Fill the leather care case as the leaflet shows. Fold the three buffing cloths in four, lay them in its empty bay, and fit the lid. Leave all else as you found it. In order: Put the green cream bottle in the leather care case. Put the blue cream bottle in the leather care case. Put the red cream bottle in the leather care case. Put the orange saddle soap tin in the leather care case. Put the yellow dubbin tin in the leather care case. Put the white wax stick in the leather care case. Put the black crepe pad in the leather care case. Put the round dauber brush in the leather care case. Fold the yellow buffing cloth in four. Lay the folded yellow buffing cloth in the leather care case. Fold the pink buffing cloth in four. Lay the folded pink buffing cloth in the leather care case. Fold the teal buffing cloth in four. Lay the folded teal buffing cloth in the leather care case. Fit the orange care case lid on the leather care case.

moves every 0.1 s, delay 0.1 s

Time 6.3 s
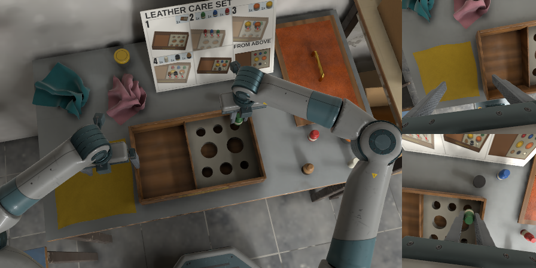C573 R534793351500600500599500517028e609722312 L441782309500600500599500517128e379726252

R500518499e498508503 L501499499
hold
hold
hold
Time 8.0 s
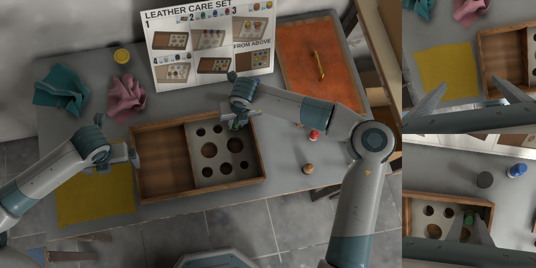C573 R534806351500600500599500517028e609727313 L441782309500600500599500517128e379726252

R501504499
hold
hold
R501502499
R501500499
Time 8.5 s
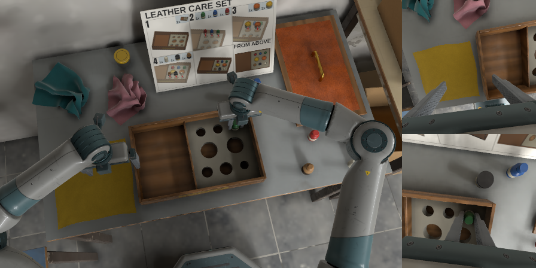C573 R534806351500600500599500517028e609727313 L441782309500600500599500517128e379726252

R501498499
R501497499
hold
hold
R500497499
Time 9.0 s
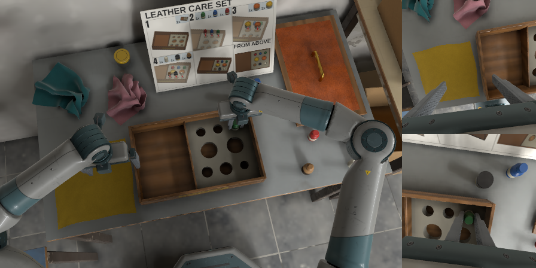C573 R534805351500600500599500517028e609727313 L441782309500600500599500517128e379726252

R500498499
hold
hold
R501501499500500500490
R501503499
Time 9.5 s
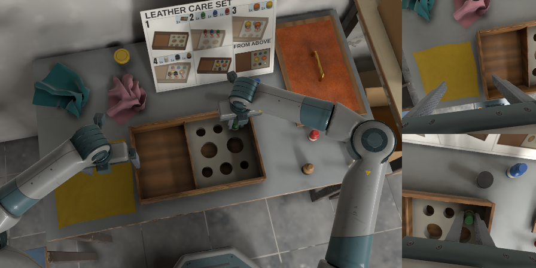C573 R534805351500600500599500517028e609727313 L441782309500600500599500517128e379726252

R501505499
R500506499
R500507499
R500508499
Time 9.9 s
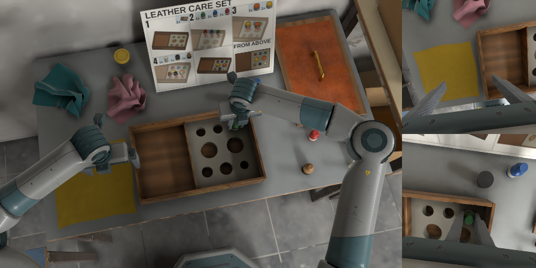C573 R534806351500600500599500517028e609727313 L441782309500600500599500517128e379726252

R500509499
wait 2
R501505499
R501502499
R501500499
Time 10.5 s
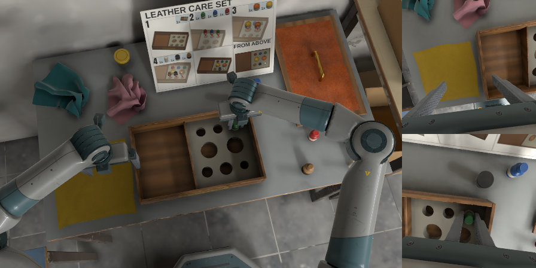C573 R534806351500600500599500517028e609727313 L441782309500600500599500517128e379726252

R501498499
R500497499
hold
hold
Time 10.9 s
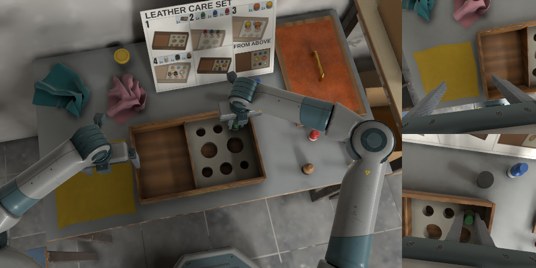C573 R534806351500600500599500517028e609727313 L441782309500600500599500517128e379726252

hold
R501499499
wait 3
R501500499
hold
hold
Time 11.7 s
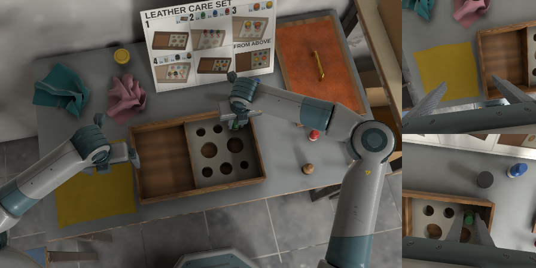C573 R534805351500600500599500517028e609727313 L441782309500600500599500517128e379726252

hold
R501500499
R501501499501500500514
hold
hold
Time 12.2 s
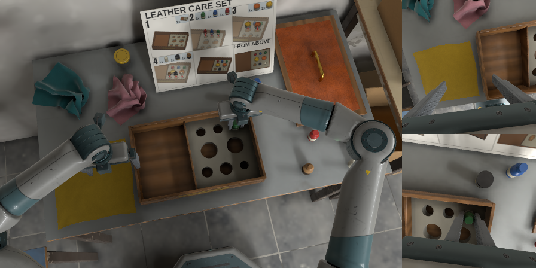C573 R534806351500600500599500517042e610727313 L441782309500600500599500517128e379726252

R500500500500500500500
hold
hold
hold
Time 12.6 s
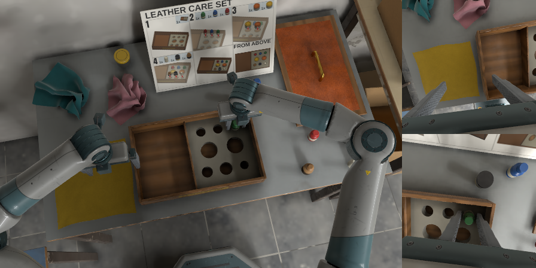C573 R534806351500600500599500517042e609727313 L441782309500600500599500517128e379726252

hold
R501489498
R501477499
R501461500e498479495
R503453502
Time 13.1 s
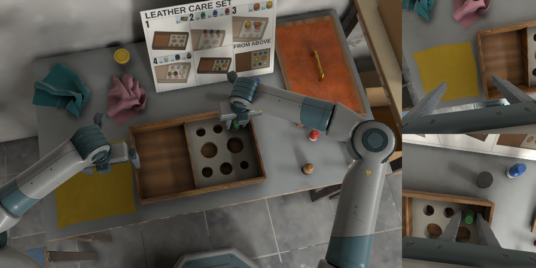C573 R534803351500600500599500517042e610726313 L441782309500600500599500517128e379726252

R507455511
R513466522500500500503
R520480536
R526491546
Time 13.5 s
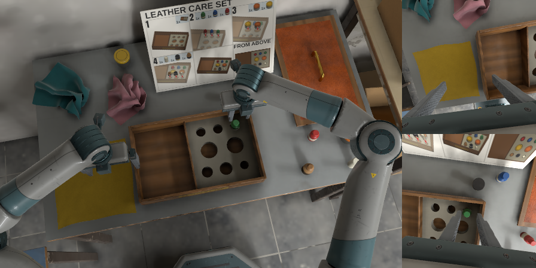C573 R536788356500600500599500517045e609719311 L441782309500600500599500517128e379726252

R529497551
R530499553500500500504
R530500553
R529501551
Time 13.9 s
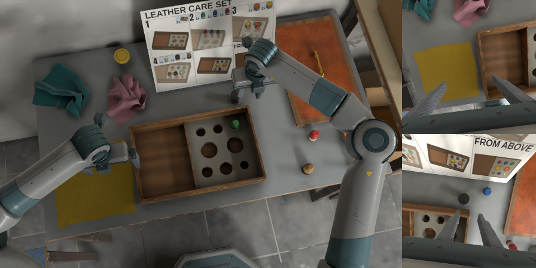C573 R544787371500600499599501517049e606722312 L441782309500600500599500517128e379726252

R525507543
R519514532
R512519519
R506521509
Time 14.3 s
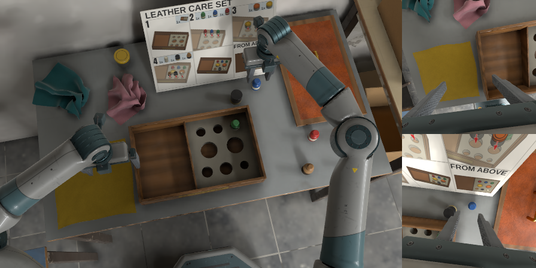C573 R553790387499600499599501517049e598727315 L441782309500600500599500517128e379726252

R502515503
hold
hold
hold
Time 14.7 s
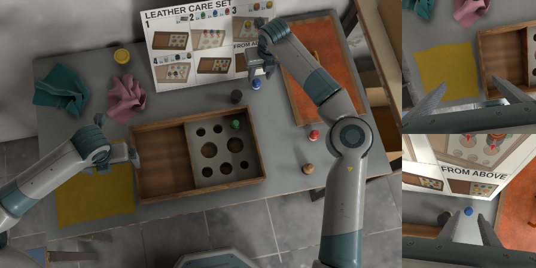C573 R553795389500600500599500517049e598730316 L441782309500600500599500517128e379726252

hold
hold
R500513499501500500497
R500526499
R500534499
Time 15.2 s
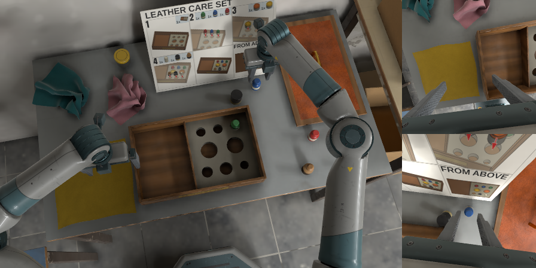C573 R553798389500600500599500517046e598731316 L441782309500600500599500517128e379726252

R501532499500500500500
R501522498e496510503
Re496505502
hold
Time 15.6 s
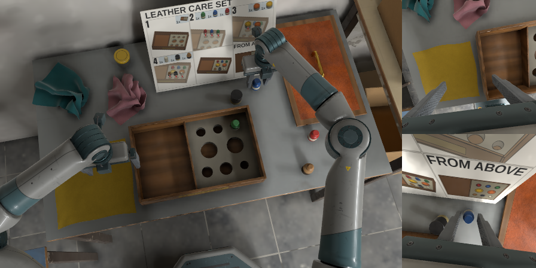C573 R553807389500600500599500517046e599735317 L441782309500600500599500517128e379726252

R500499499
R500499499
R500499499500500500493
hold
R500499499500500500493
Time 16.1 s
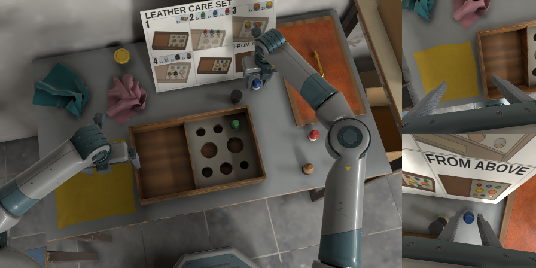C573 R553807389500600500599500517039e599735317 L441782309500600500599500517128e379726252

hold
R501499499500500500493
hold
R501499499500500500493
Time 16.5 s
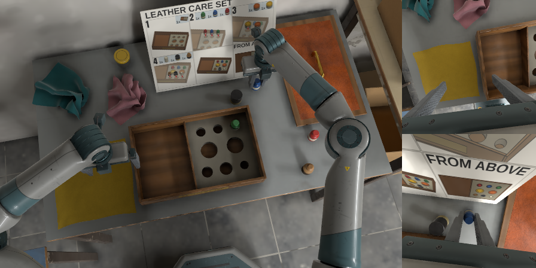C573 R553807389500600500599500517029e599735317 L441782309500600500599500517128e379726252

hold
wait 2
R500489498
R500477498
R500460498
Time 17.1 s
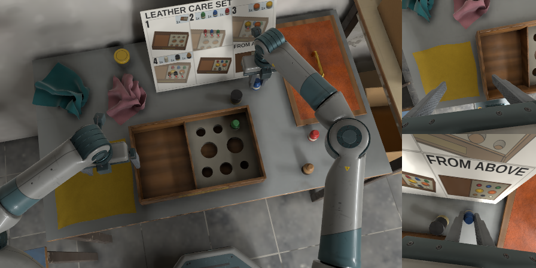C573 R553805389500600500599500517028e598734316 L441782309500600500599500517128e379726252

R500449498
R496448493
R490455486
R479470474
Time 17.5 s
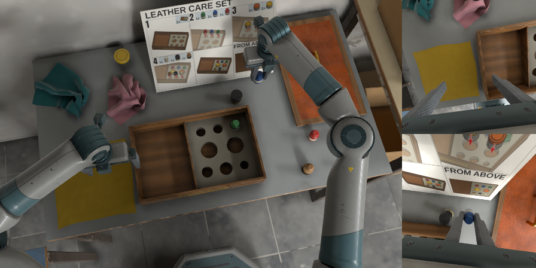C573 R552789387500600500599500517028e598726315 L441782309500600500599500517128e379726252

R471483464
R465493456
R462497453e504489496
R461498451
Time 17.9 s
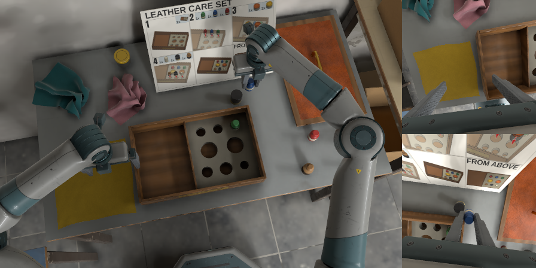C573 R541785375501600501599499517028e601721313 L441782309500600500599500517128e379726252

R460499451
R460499450
R461501452
R465506456
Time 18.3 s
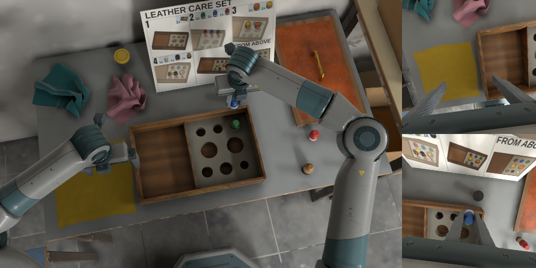C573 R528785358501600501599499517028e600717312 L441782309500600500599500517128e379726252

R470514463
R480525475
R489534486e495515505
R496534494
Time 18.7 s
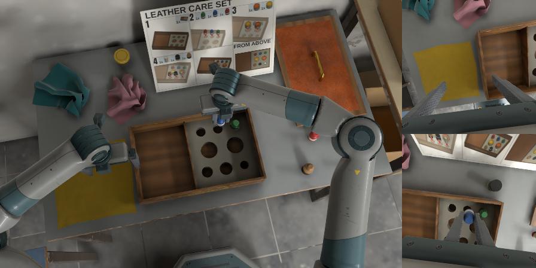C573 R520790349501600500599499517028e598718313 L441782309500600500599500517128e379726252

R500529497
R501517498
hold
hold
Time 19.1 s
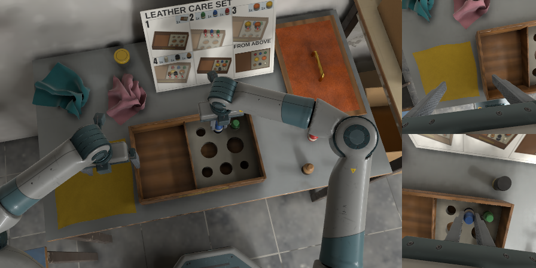C573 R520799348500600500599500517028e597723314 L441782309500600500599500517128e379726252

R501500499
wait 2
R500501499
R500504499
R501507499
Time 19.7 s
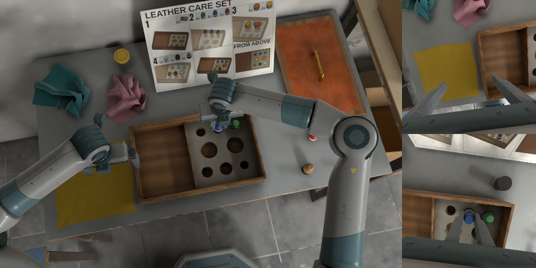C573 R520800348500600500599500517028e597723314 L441782309500600500599500517128e379727252

R501508499
R501508499
R501508499
R501508499
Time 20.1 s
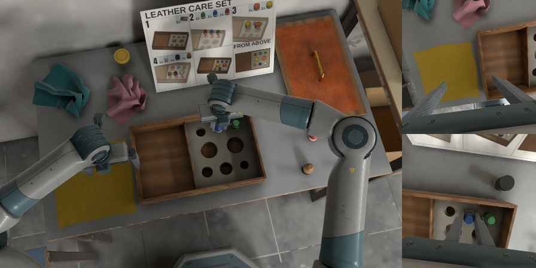C573 R520803348500600500599500517028e597725315 L441782309500600500599500517128e379727252

R501508499
R500506499
R500505499
hold
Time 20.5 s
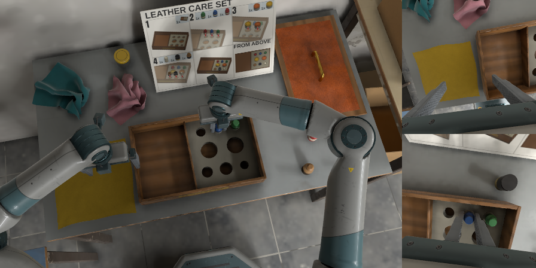C573 R520806348500600500599500517028e597726315 L441782309500600500599500517128e379727252

hold
hold
R501501499500500500514
hold
R501500499
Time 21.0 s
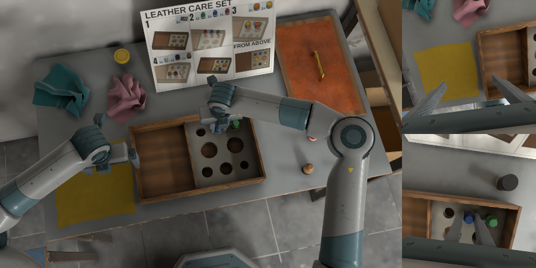C573 R520806348500600500599500517030e597726315 L441782309500600500599500517128e379727252

hold
hold
hold
R501489499
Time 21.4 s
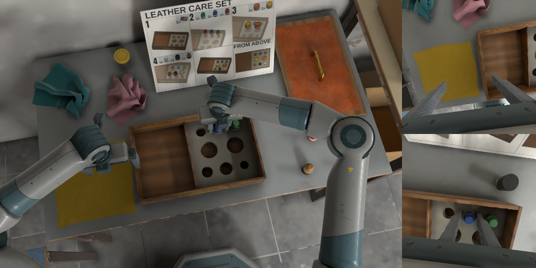C573 R520806348500600500599500517042e597726315 L441782309500600500599500517128e379727252

R501477499
R502460499
R506451499e503476493
R519455498e514477491
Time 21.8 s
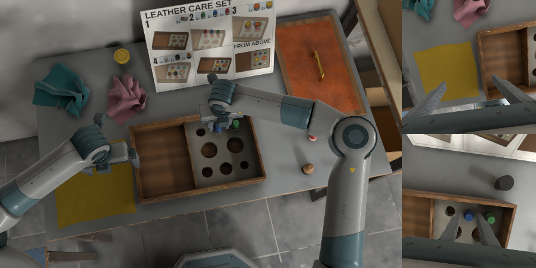C573 R520798348500600500599500517042e598721314 L441782309500600500599500517128e379726252

R533467497e527483489
R549482495
R558491494500500500503
R564497494
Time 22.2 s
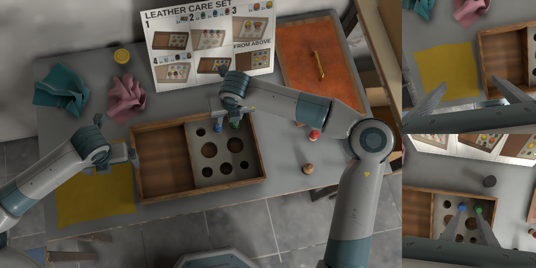C573 R531788347500600500599500517044e611717310 L441782309500600500599500517128e379727252

R566499494
R566499494e552506479
R566499494e551505476
R565499493e548506475
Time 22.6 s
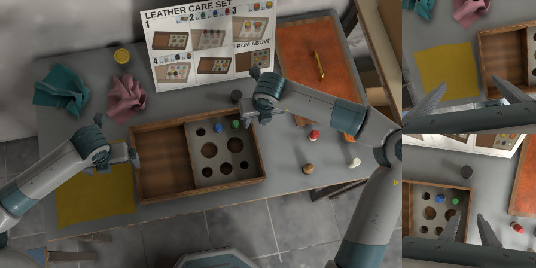C573 R553787346500600501599500517045e630718302 L441782309500600500599500517128e379726252

R565500493499500500503e547508473
R566500493
R566500494
R566499494
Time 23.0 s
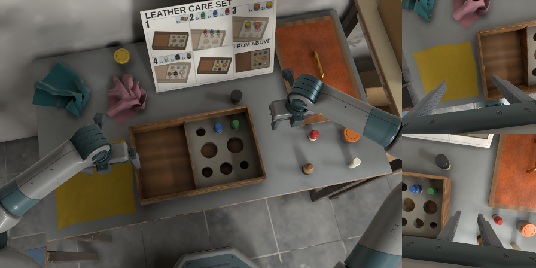C573 R575787344499600500599501517048e646722293 L441782309500600500599500517128e379727252

R563500494500500499500
R554506494
R541512495e522511481
R525519497e512509490
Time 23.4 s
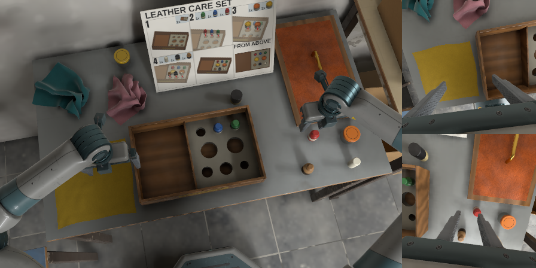C573 R593788343499600500599501517048e656725285 L441782309500600500599500517128e379727252

R511520498
R503515499
hold
hold
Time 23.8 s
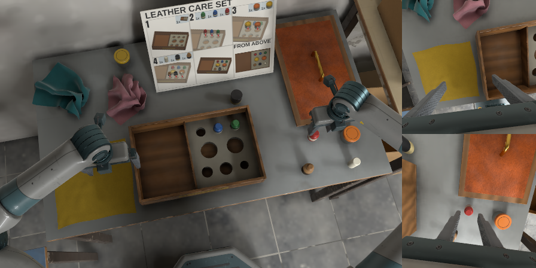C573 R600795343500600500599500517048e660728282 L441782309500600500599500517128e379727252

hold
R500499499
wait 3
R499499499
hold
hold
R498512499500500500497
R498525499
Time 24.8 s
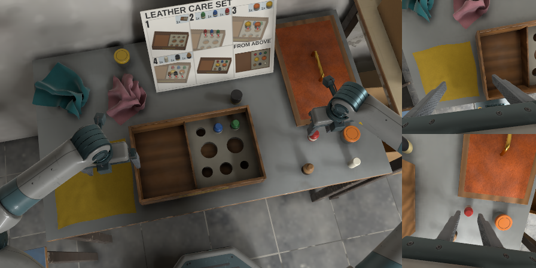C573 R600795343500600500599500517046e660729283 L441782309500600500599500517128e379726252

R498533499
R499532499
R499521499
hold
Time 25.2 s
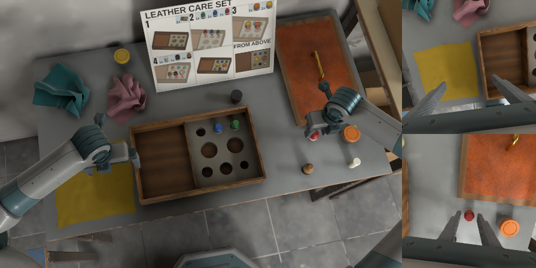C573 R599806343500600500599500517045e660733284 L441782309500600500599500517128e379726252

hold
R500500499
R500499499501500500493
hold
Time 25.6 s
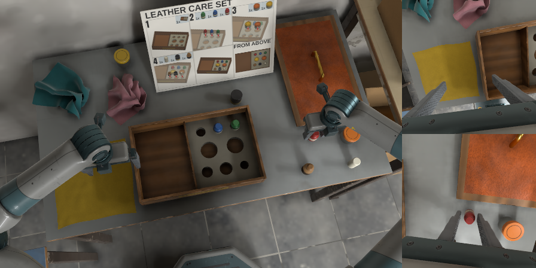C573 R599807343500600500599500517045e660733284 L441782309500600500599500517128e379726252

R500499499500500500493
hold
R500499499500500500493
hold
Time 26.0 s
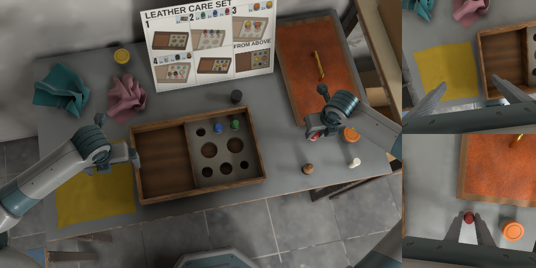C573 R599807343500600500599500517029e660733284 L441782309500600500599500517128e379726252

hold
hold
R500489499500500500493
R499477499500500500504
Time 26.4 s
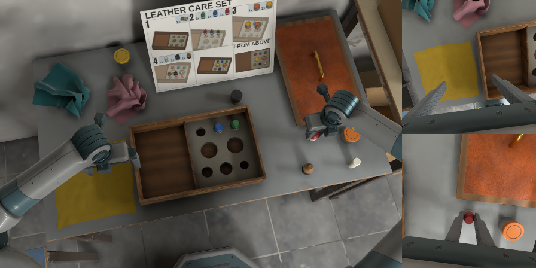C573 R599807343500600500599500517029e660733283 L441782309500600500599500517128e379726252

R499460499e496483500
R498450499e494479501
R492448499e490477504
R483455500e486478508
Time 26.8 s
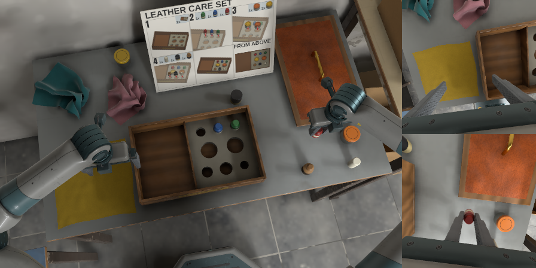C573 R599794343500600501599500517029e660729283 L441782309500600500599500517128e379726252

R468470500
R454483501
R444493501
R440497501
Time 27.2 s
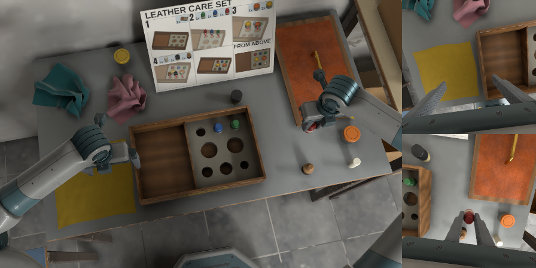C573 R585785343500600500599500517029e651722289 L441782309500600500599500517128e379727252

R439498501e458489530
R439499501e457489528
R438499501e454490528
R438499501e453494527
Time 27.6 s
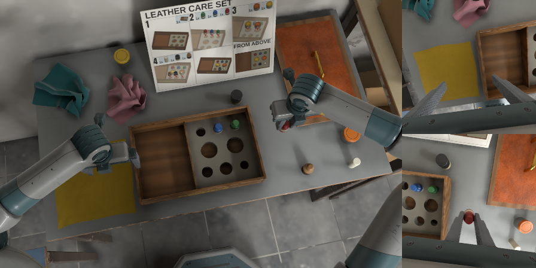C573 R565785344501600500599499517029e637718298 L441782309500600500599500517128e379726252

R438499502e451494525
R438499502e450495523
R438499502e448495521
R439499501e447495519
